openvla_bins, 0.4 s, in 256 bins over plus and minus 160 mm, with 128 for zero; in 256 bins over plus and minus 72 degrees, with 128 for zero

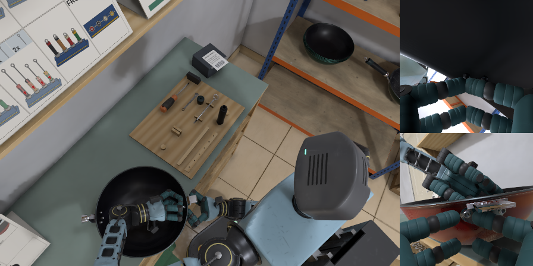R -63 270 1017, -93 -7 -35, -15 -82 56, 11, tips 19 -14 109, 19 14 109, -19 14 109, -19 -14 109. L -53 239 996, 90 -14 42, -44 -36 82, 0, tips 19 4 107, 19 -6 108, -19 -5 108, -19 5 108. Base. Camera 1090, 9 -46 -88

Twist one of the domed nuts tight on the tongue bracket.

128 127 128 128 128 128 0 128 133 128 128 123 128 128 123 128 128 133 128 128 128 128 128 128 128 0 128 128 128 128 128 128 128 128 128 128 128 128 128 128 128
